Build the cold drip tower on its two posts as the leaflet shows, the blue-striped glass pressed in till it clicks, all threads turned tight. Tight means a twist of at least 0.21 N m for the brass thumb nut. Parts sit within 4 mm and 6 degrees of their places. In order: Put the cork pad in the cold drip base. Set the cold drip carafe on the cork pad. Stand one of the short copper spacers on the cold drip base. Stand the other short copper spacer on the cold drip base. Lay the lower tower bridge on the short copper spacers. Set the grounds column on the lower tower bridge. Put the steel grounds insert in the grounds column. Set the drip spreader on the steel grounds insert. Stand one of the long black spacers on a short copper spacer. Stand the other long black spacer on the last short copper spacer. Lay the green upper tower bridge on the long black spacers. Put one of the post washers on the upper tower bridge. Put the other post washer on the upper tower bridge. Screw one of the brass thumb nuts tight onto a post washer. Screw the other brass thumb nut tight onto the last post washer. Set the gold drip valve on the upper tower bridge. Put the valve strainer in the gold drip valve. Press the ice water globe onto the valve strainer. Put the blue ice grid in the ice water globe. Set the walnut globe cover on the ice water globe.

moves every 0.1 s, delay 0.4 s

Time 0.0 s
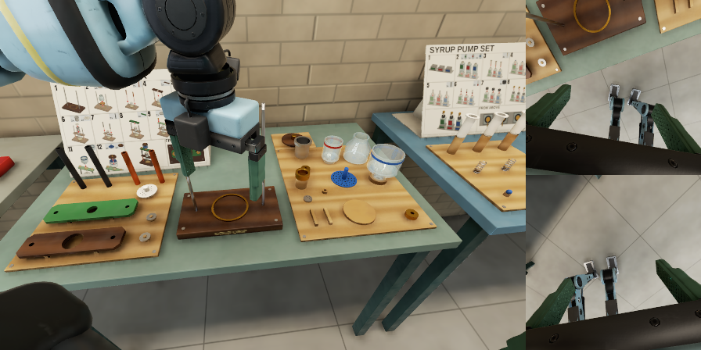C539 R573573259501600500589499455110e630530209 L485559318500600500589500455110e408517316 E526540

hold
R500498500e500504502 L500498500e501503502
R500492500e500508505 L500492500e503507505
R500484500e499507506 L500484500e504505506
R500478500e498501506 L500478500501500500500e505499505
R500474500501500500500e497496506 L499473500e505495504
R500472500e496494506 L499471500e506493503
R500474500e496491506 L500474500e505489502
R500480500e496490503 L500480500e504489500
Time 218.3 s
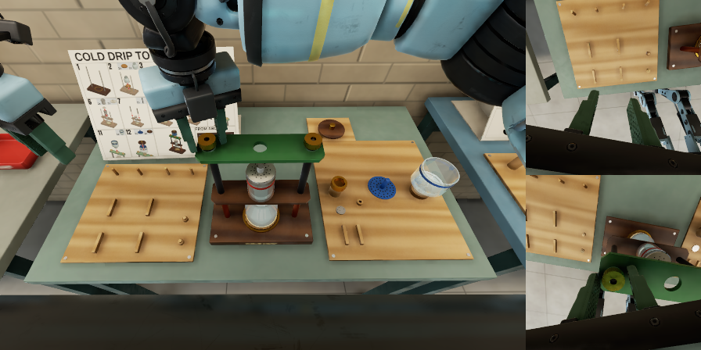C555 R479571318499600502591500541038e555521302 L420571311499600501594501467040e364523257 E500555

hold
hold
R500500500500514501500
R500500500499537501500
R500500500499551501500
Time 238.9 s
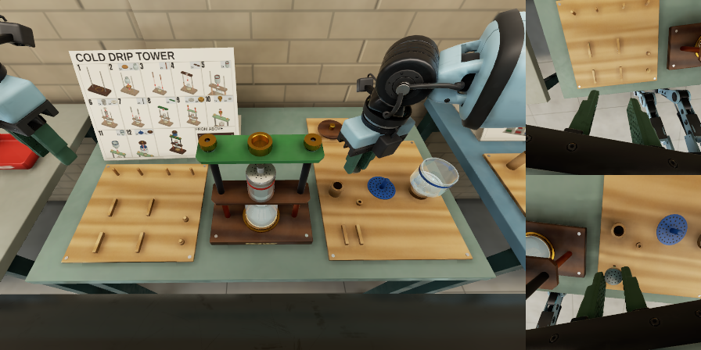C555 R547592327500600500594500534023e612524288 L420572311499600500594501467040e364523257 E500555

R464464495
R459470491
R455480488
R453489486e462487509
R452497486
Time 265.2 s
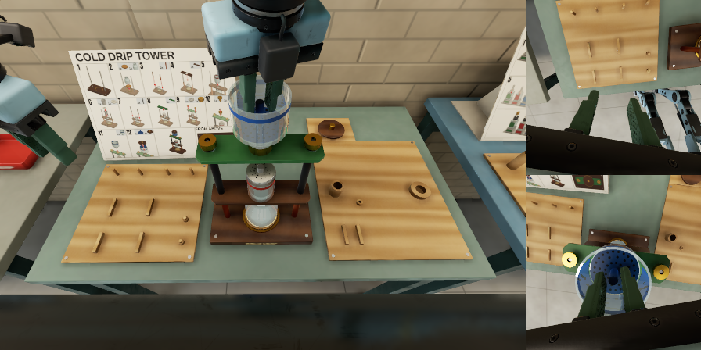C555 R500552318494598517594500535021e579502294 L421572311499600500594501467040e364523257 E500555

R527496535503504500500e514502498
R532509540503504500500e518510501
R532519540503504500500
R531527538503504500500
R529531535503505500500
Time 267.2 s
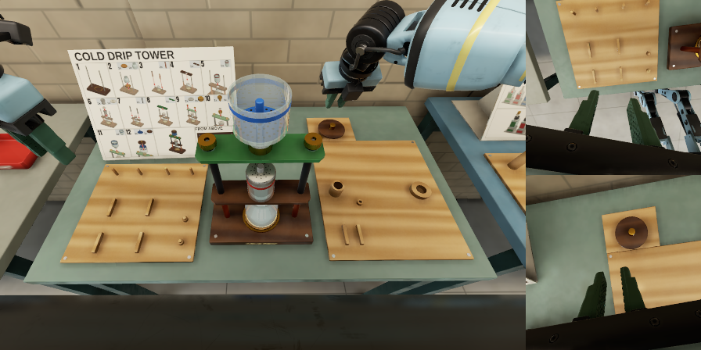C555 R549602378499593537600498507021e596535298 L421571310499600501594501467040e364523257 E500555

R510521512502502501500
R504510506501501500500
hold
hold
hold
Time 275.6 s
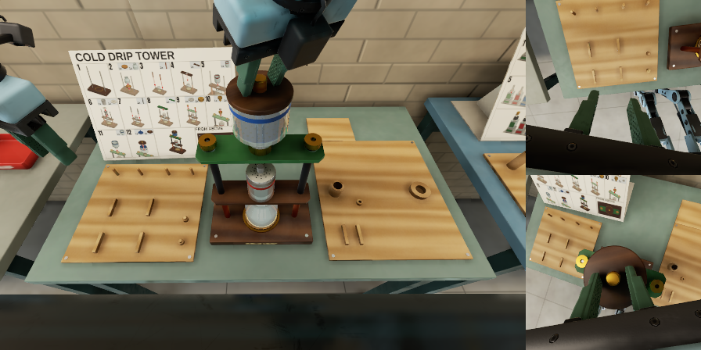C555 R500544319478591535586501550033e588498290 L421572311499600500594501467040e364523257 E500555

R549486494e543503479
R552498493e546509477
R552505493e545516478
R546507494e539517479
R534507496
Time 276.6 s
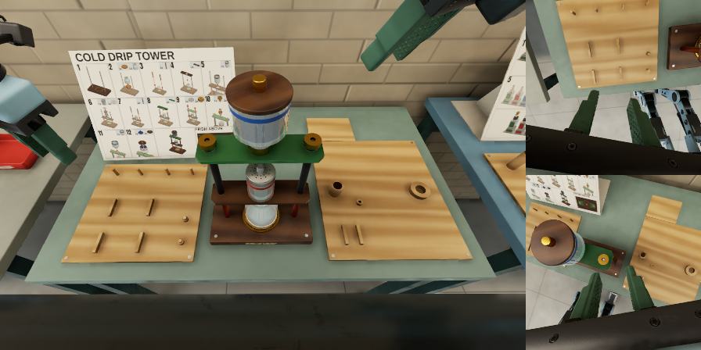C555 R536534314478591535586501551033e619505273 L420572311500600501594501467040e364524257 E500555

hold
hold
hold
hold
hold
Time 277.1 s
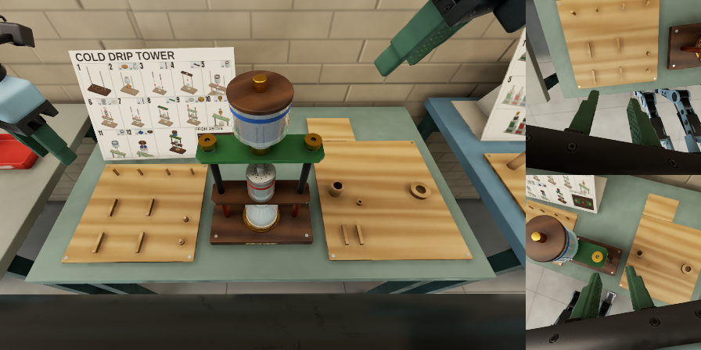C555 R537535314479591535586500551033e620505272 L420572311499600500594501467040e364523257 E500555

hold
hold
hold
hold
hold
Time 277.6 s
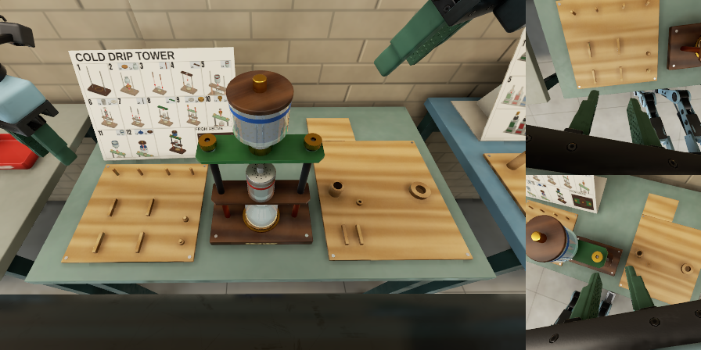C555 R537535314479591535586500551033e620505272 L421572311499600500594501467040e364523257 E500555

done
